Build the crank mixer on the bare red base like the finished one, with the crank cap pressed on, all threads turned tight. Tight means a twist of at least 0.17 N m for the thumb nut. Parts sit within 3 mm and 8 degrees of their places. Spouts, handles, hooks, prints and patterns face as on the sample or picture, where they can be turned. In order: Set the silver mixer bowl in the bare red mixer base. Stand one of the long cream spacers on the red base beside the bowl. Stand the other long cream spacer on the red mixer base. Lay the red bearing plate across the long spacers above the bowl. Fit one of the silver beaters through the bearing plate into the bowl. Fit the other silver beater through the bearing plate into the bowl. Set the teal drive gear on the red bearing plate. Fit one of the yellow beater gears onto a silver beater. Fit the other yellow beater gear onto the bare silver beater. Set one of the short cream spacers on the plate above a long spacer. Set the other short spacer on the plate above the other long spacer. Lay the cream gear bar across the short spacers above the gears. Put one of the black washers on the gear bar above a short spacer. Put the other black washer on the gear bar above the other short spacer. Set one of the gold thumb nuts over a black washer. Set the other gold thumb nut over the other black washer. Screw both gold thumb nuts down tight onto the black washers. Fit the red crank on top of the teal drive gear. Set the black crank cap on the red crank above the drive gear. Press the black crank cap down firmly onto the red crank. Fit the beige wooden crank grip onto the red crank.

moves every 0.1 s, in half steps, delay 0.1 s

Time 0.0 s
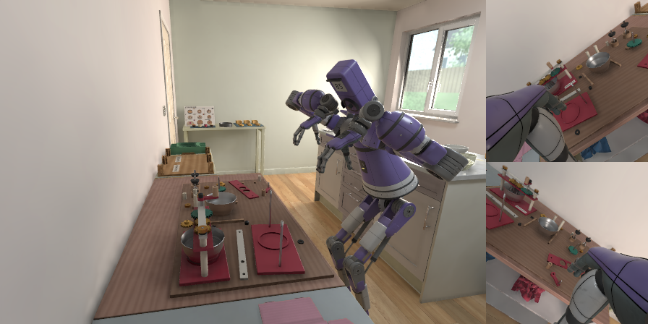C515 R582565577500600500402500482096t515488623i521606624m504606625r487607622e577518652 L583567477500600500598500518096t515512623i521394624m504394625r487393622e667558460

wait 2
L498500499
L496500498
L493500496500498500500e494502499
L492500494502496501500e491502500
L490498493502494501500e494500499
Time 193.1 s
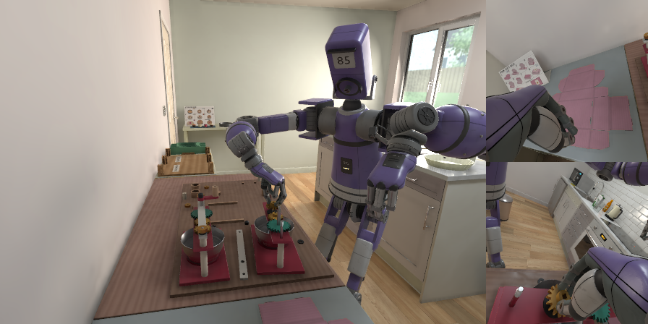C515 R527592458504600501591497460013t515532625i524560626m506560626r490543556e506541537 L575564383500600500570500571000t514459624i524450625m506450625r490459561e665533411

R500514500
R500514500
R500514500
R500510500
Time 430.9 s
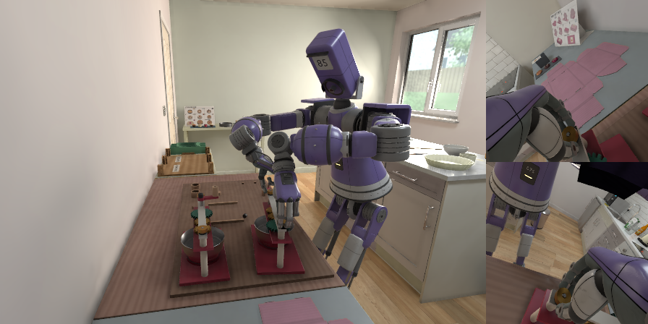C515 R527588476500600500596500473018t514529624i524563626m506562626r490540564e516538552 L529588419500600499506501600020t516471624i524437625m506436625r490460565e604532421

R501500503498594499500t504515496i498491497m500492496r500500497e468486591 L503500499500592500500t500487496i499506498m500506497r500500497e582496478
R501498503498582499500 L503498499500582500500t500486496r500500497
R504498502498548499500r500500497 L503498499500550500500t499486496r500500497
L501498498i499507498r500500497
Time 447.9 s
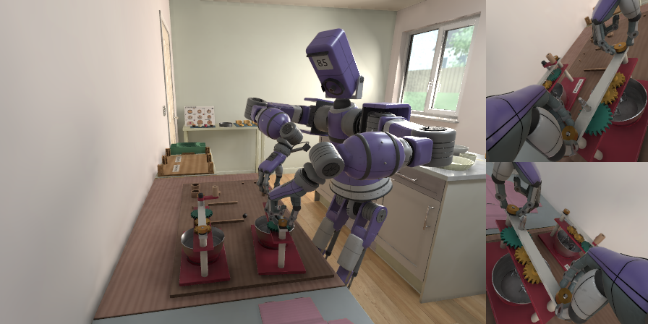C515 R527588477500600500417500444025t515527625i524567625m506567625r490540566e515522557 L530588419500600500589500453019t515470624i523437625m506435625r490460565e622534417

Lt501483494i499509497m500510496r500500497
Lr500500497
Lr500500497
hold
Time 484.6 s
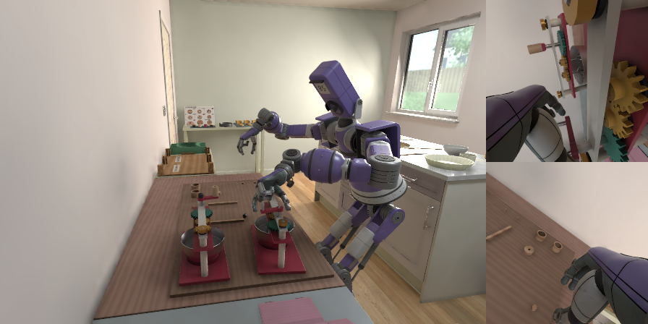C515 R506584605500600500402500482038t515520624i524573625m506573626r490540566e563567671 L523586435507543410600499508058t515503624i515404625m506456570r490460563e612562450

Lm500500502r500500501
Lr500500501
hold
L500486500t500494500i500507500
L500460500t500488500i500512500e498480499
L496448513505502498500t500488500i500513500
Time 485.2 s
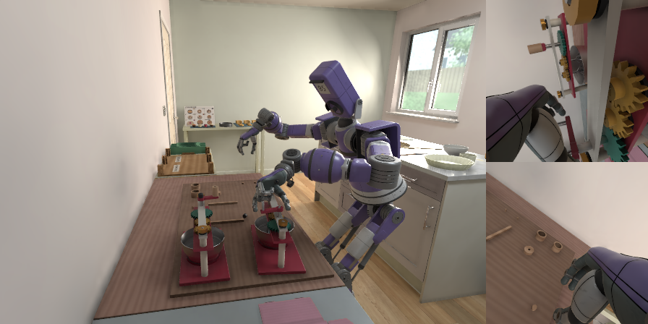C515 R506584605500600500402500482038t515520624i524573625m506573626r490540566e563567671 L523584435507543410600499508052t515499624i515408625m506456574r490460566e612560450

L490458539515508496500t500488500i500513500
L481478566524514496500t500489500i500513500
L477498582531518495500t500490500i500512500
L475512588535518493500t500491500i500505500
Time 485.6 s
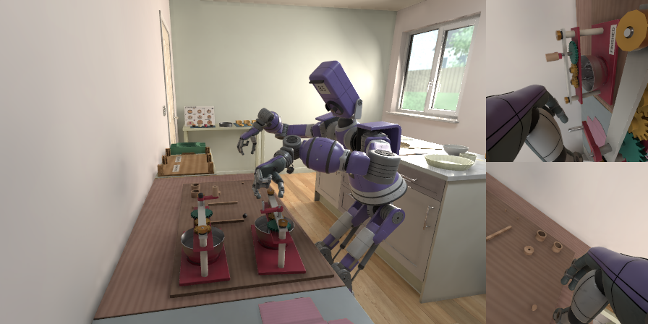C515 R506584605500600500402500482038t515520624i524573625m506573626r490540566e563567671 L521577442504551414600497502031t515486624i515423625m506456574r490460566e609558451

L474516590537518493500t501500500i500501500
L474516590537520493500t501492499i501511498m500500499r500500499e471496515
L474516590537520493500t500499500i500502500m500500501r500501500e473496514
L475514588534518494500t500494499i501505499m500500501r499500500
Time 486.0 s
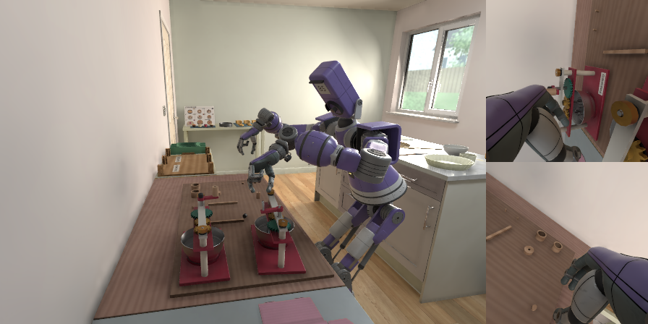C515 R506584605500600500402500482038t515520624i524573625m506573626r490540566e563567671 L514581463495573432599494486017t516477624i515434624m506456573r490460566e602557454

L473518591537520493500t501480495i502517495m500500498r500500498
L474518590537520493500t500497500i500502500m500500499r500499500
L474520585537520493500t500506501i499492502m500500501r500500501
L475524577536520495500
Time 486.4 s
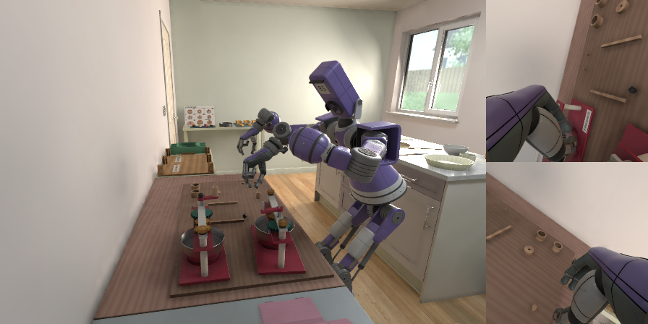C515 R506584605500600500402500482038t515520624i524573625m506573626r490540566e563567671 L509585483491588453596495471004t516468623i516440623m506456573r490460565e595559458

L478534567536518495500t499505501m500500501
L483544556529516494500e488520510
L486554547520510496500
L490562535510506498500
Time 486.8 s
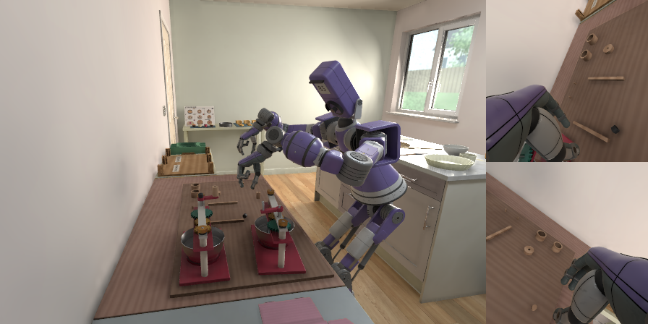C515 R506584605500600500402500482038t515520624i524573625m506573626r490540566e563567671 L504593497490596475591499459017t515476624i515431625m506456575r490460566e592564461

L494568526
L496572513
L498572508
L499568502
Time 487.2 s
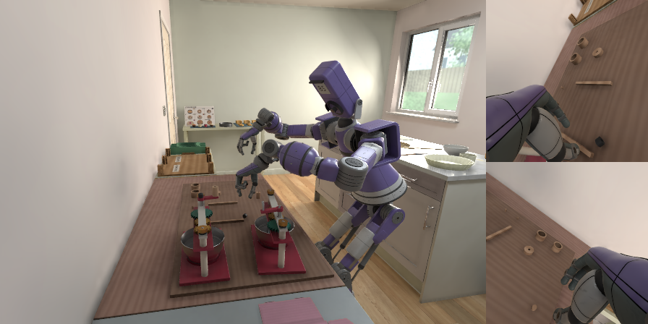C515 R506584605500600500402500482038t515520624i524573625m506573626r490540566e563567671 L503607501490597478590499457017t515476624i515431625m506456575r490460566e592570462

L500560500
L500544500
hold
L500506500
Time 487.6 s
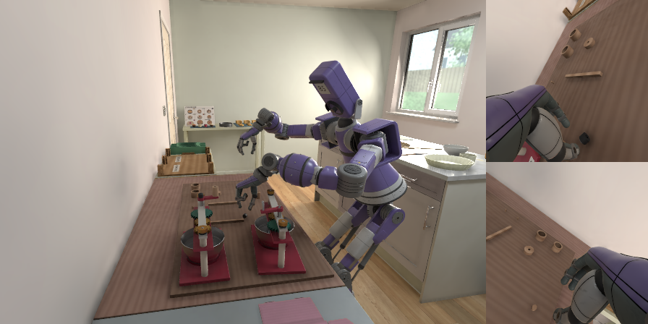C515 R506584605500600500402500482038t515520624i524573625m506573626r490540566e563567671 L503618502490597478590500457017t515476624i515431625m506456575r490460566e593575463

hold
hold
L501512498
L501524498502502501500e505504498
L500530500e505506498
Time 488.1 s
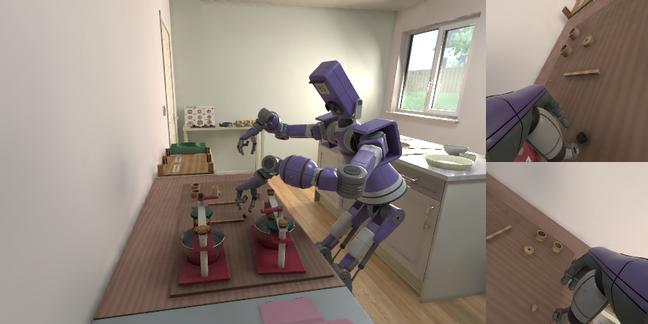C515 R506584605500600500402500482038t515520624i524573625m506573626r490540566e563567671 L503620502490597478590500457017t515476624i515431625m506456575r490460566e593575463

L500524500
L502524501
L500520500
L500514500
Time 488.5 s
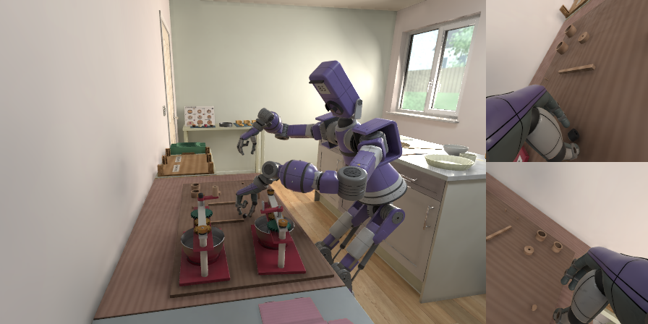C515 R506584605500600500402500482038t515520624i524573625m506573626r490540566e563567671 L503625502489597479590500456017t515476624i515431625m506456575r490460566e594577463

hold
L500500500
Lt500497500i499502500
Lt500495500i500504500
Lt500495500i500505500
Lt500495500i500505500
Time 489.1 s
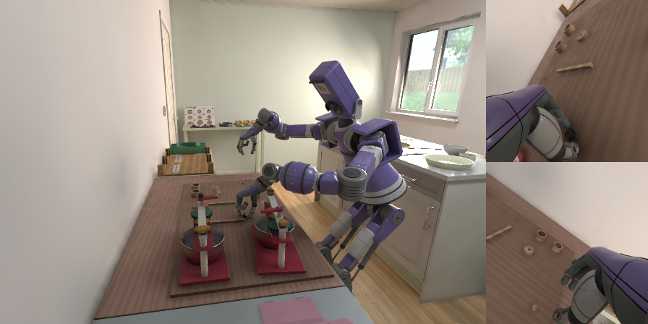C515 R506584605500600500402500482038t515520624i524573625m506573626r490540566e563567671 L503626502489597479590500456012t515472624i515434625m506457575r490460566e594577463

Lt500496500i500505500
Lt500496500i501505500
Lt500496500i501506500
Lt500498500
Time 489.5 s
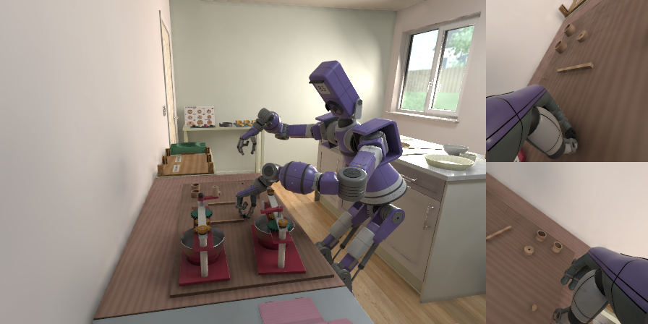C515 R506584605500600500402500482038t515520624i524573625m506573626r490540566e563567671 L503626502489597479590500456006t515468624i515438626m506457575r490460566e594577463

Lt501496499i501506498m500500499r500500499
Lt501491497i501510496m500500497r500500497
Lt501489496i501510496
Lt501493498i501505498m500500497r500500497
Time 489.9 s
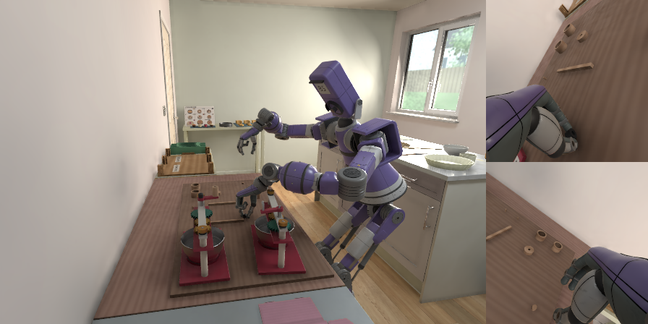C515 R506584605500600500402500482038t515520624i524573625m506573626r490540566e563567671 L503626502489597479590500456004t515467624i516441625m506456573r490460564e594577463

Lt501495499i501504499m500500497r500500497
Lm500500497
Lm500500497r500499498
L499498502i500504499m500500497r500499498
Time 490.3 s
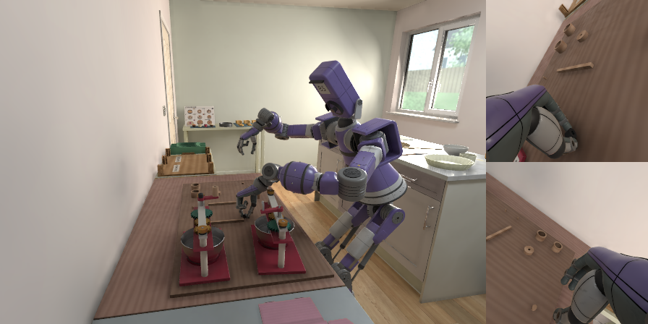C515 R506584605500600500402500482038t515520624i524573625m506573626r490540566e563567671 L503626502489597479590500456004t515467624i516440625m507456569r490460561e594577463

L501488503
L502480505500498500500
L502480510499490502500
L502490514500480500500
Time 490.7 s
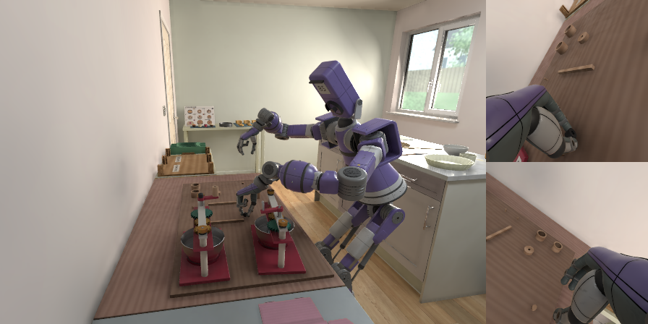C515 R506584605500600500402500482038t515520624i524573625m506573626r490540566e563567671 L503623502489597478591500458004t515467624i516440626m507456567r490459559e593576463

L504498520500472500500
L506500525498468499500
L506500528498468499500
L506498528500468500500
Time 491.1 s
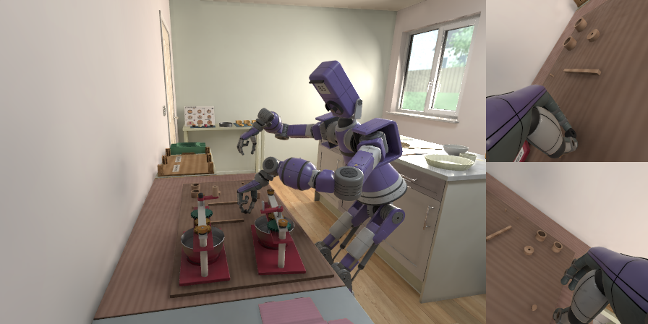C515 R506584605500600500402500482038t515520624i524573625m506573626r490540566e563567671 L504622507494597476597500476004t515467624i516440626m507456567r490459559e589578466

L506500525500468500500
L506500525500468500500
L506500525500468500500e473502527
L506500528500468500500
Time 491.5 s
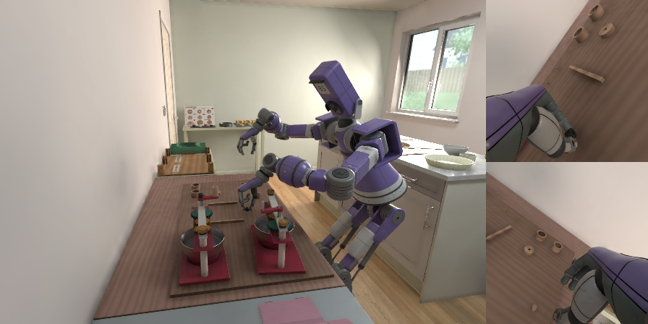C515 R506584605500600500402500482038t515520624i524573625m506573626r490540566e563567671 L506622512499597476600500499004t515467624i516440626m507456567r490459559e585580472

L507500526498468499500
L507500526498468499500
L507500526498468499500
L506500525500468500500t500495498
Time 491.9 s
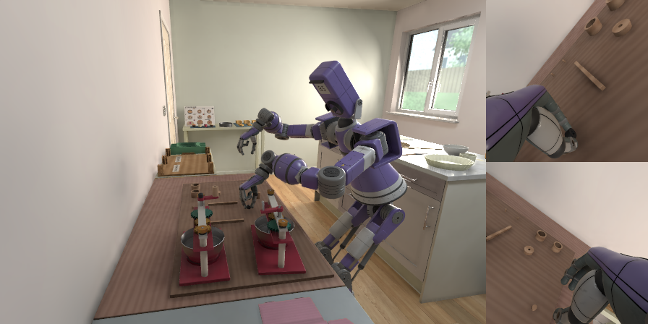C515 R506584605500600500402500482038t515520624i524573625m506573626r490540566e563567671 L507622517505597476598500522004t515467624i516440626m507456567r490459559e579581479

L506500525500468500500
L505502522500470500500
L505506518498476499500
L503510513498484499500
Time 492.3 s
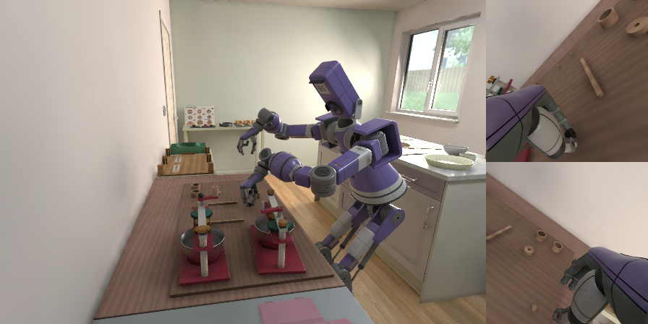C515 R506584605500600500402500482038t515520624i524573625m506573626r490540566e563567671 L508622522510597478591500541004t515467624i515440626m507456567r490459559e576583485

L501514507500492500500
L501518503
hold
L500506500
